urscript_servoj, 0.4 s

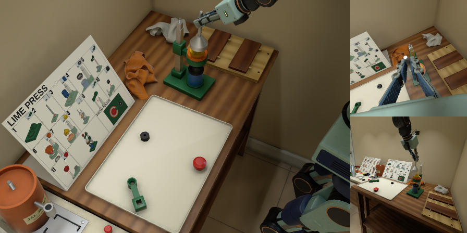R joints -1 13 0 127 -2 -6 2, 598 12 335, 72 2 -69, 2 -100 0, 11. Torso joints 416. Base. Camera 34 836 1100, 39 -48 -78, -77 -64 1
servoj([-0.0158, 0.2283, 0.0037, 2.2098, -0.0327, -0.1001, 0.0340])
rq_move(234)
set_torso([0.416])
set_base([0.000, 0.000, 0.0000])

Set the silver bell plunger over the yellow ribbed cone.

servoj([-0.0036, 0.3273, -0.0196, 2.1752, -0.0335, -0.1682, 0.0303])
rq_move(241)
